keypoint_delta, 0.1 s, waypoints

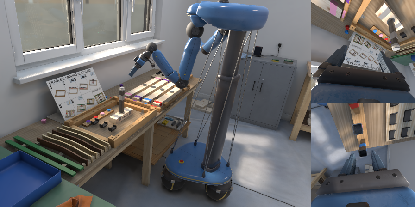R 423 582 2505, 0 100 0, -88 0 48, 46. L -131 509 1631, -58 82 3, -5 0 -100, 94. Base. Camera 790, 3 41 91, 100 -7 0

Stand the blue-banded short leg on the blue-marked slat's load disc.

R500519499500501501499500500 L500500500 B500501500
